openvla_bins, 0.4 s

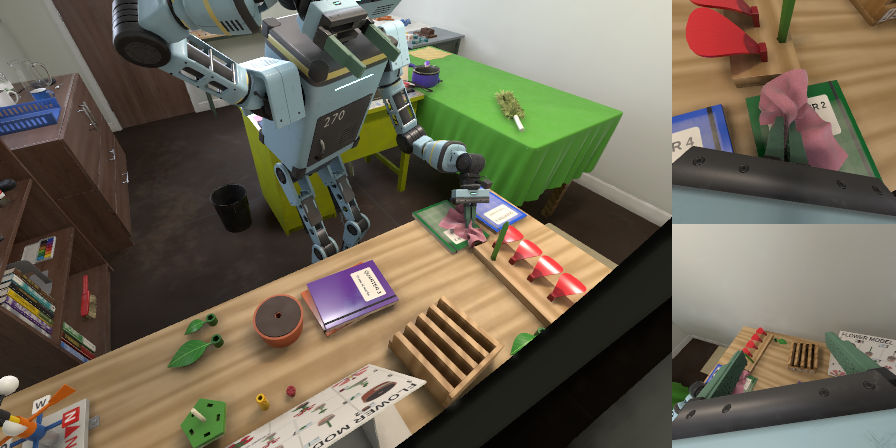R 68 -278 527, 71 70 -5, -58 53 -62, 110. L 461 2 1072, 2 100 6, -100 2 3, 3. Base. Camera 796, -4 -72 -69

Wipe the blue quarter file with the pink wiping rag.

128 128 128 128 128 128 255 61 151 108 129 139 137 0 128 128 128
